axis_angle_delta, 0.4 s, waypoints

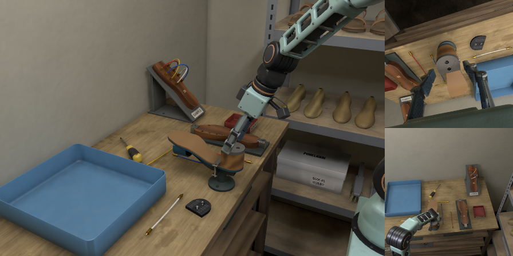R 446 -172 163, 38 0 -92, 0 100 0, 78. Base. Camera 127 677 657, 42 -79 -45, -88 -47 0

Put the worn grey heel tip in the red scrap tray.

position: 0.0 0.0 -0.3; rotation: -0.44 -0.80 -0.41 0.1
